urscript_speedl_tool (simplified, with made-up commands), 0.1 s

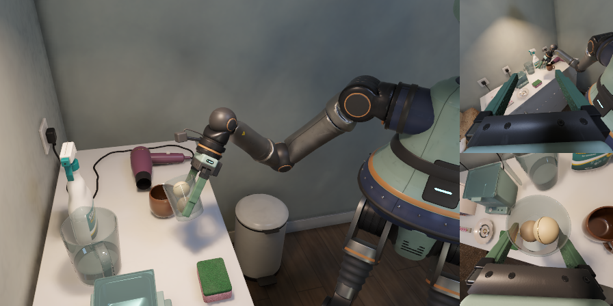R -95 604 695, -40 78 -48, -30 39 87, 75. L 462 302 467, -92 14 37, 38 16 91, 80. Camera 729, 2 54 84, 100 -3 0

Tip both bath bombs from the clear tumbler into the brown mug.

right: speedl(in_tool([0.022, 0.012, 0.004, 0.22, -0.01, 0.70]), a=5)
right: rq_move(51)
left: speedl(in_tool([0.000, 0.000, 0.000, 0.00, 0.00, 0.00]), a=5)
left: rq_move(0)
